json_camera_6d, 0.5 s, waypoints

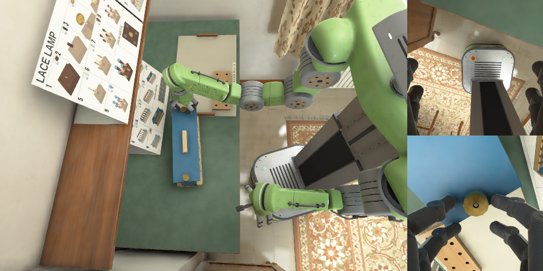R -83 -131 1181, 8 34 94, -87 -43 23, 40, tips 19 -29 147, 18 26 147, -18 26 147, -18 -26 146. L 205 262 990, 7 33 94, -27 -90 34, 126, tips 18 74 147, 18 -74 147, -18 -74 147, -18 74 147. Base. Camera 1213, -8 -33 -94
{"right": {"position": [-0.083, -0.131, 1.181], "rotation": [-0.479, 0.837, -0.263, -0.874, -0.429, 0.225], "gripper": 0.040, "thumb": [0.019, -0.029, 0.147], "index": [0.018, 0.026, 0.147], "middle": [-0.018, 0.026, 0.147], "ring": [-0.018, -0.026, 0.146]}, "left": {"position": [0.205, 0.262, 0.990], "rotation": [-0.960, 0.278, -0.023, -0.269, -0.901, 0.340], "gripper": 0.126, "thumb": [0.018, 0.074, 0.147], "index": [0.018, -0.074, 0.147], "middle": [-0.018, -0.074, 0.147], "ring": [-0.018, 0.074, 0.147]}, "base": [0.000, 0.000, 0.000]}

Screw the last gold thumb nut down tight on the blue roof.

{"right": {"position": [-0.100, -0.133, 1.180], "rotation": [0.490, 0.809, -0.325, -0.869, 0.484, -0.104], "gripper": 0.037, "thumb": [0.019, -0.026, 0.147], "index": [0.018, 0.028, 0.147], "middle": [-0.018, 0.026, 0.146], "ring": [-0.018, -0.026, 0.146]}, "left": {"position": [0.205, 0.262, 0.990], "rotation": [-0.960, 0.278, -0.023, -0.269, -0.902, 0.339], "gripper": 0.126, "thumb": [0.018, 0.074, 0.147], "index": [0.018, -0.074, 0.147], "middle": [-0.018, -0.074, 0.147], "ring": [-0.018, 0.074, 0.147]}, "base": [0.000, 0.000, 0.000]}
